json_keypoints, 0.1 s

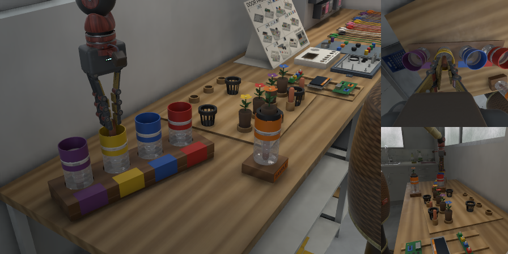R 513 576 183, 0 0 -100, 3 -100 0, 15. Base. Camera -304 927 614, 72 -51 -47, -59 -81 -3
{"arm": {"points": [513.6, 575.5, 302.6, 512.4, 593.8, 182.7, 513.6, 558.4, 182.5]}, "base": [0.0, 0.0, 0.000]}

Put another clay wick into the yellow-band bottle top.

{"arm": {"points": [513.2, 575.4, 294.2, 512.1, 591.9, 174.2, 513.2, 560.3, 174.1]}, "base": [-0.1, 0.0, 0.000]}
